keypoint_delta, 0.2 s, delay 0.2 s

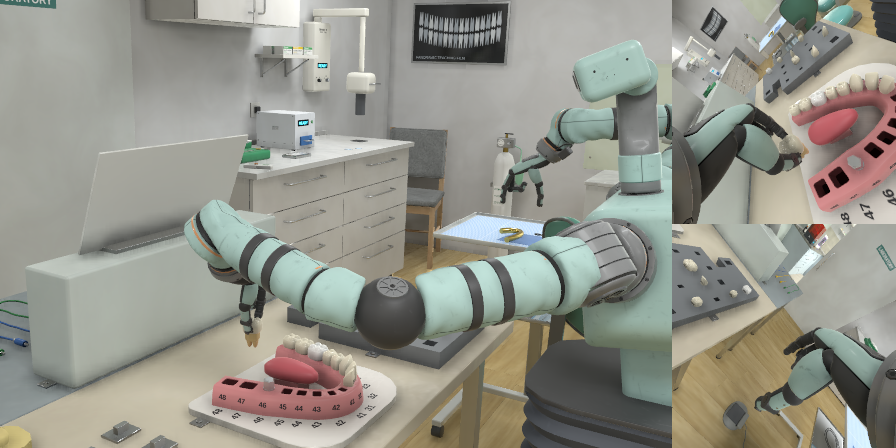R 435 310 1604, 1 100 0, -91 1 42, 48, tips 13 -2 104, 13 80 105, 5 37 62. L -126 420 1078, 1 100 2, -27 2 -96, 12, tips 13 -23 104, 13 -57 105, 5 -38 53. Base. Camera 556, 1 23 97, 100 -2 0

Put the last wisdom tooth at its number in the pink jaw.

R500500500496500502504500499t500500500i500500500m500500499 L468535476500500507497501483t501485496i502516495m500500500 B500500500
